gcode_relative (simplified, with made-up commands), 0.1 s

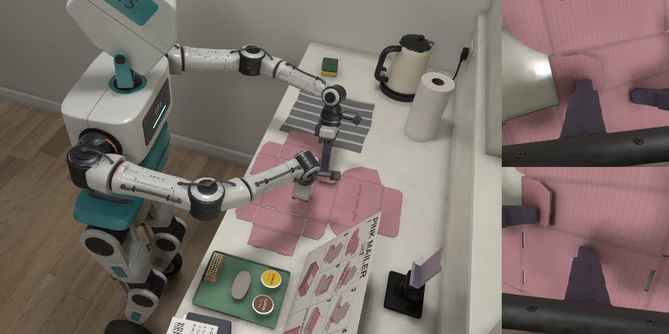R 588 55 16, 4 43 -90, -9 -90 -43, 0. L 639 151 25, 6 -39 -92, -12 -92 38, 0. Base. Camera 586 -985 1179, -12 68 -72, 98 21 4

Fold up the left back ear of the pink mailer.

T2 G91 G1 X-9.3 Y-12.3 Z1.6 A-0.3 B1.8 C-0.1 S0.0
